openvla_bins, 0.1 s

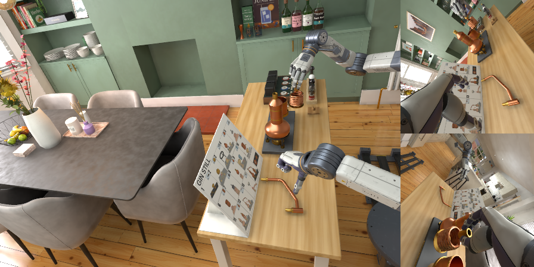R 443 -220 1225, -15 83 54, -56 38 -74, 12, tips 15 34 124, 24 60 125, 6 63 125, -10 42 56, -22 41 51. L 296 144 889, -12 74 66, 13 67 -73, 90, tips 15 6 125, 24 -99 126, 7 -99 126, -10 -40 66, -21 -39 59. Base. Camera 899, -21 -79 -58

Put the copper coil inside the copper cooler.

120 118 138 128 128 128 0 128 128 128 128 128 128 128 128 128 128 128 128 128 128 128 128 128 128 128 128 128 240 128 128 128 128 128 128 128 128 128 128 128 128 128 128 128 128 128 128
